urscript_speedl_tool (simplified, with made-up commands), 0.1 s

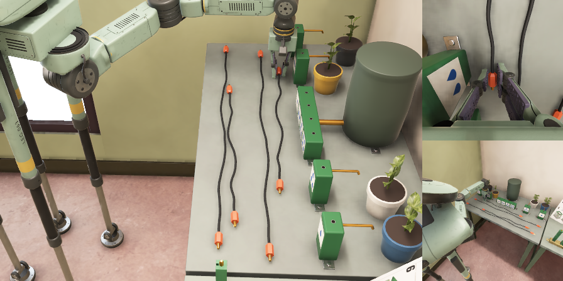R 212 886 1317, 0 100 5, -99 0 11, 16. Base. Camera 905, -1 67 74, 100 1 0

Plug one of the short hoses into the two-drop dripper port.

speedl(in_tool([-0.002, 0.001, -0.037, 0.05, 0.09, -0.09]), a=5)
rq_move(254)
set_base([0.000, 0.000, 0.00])
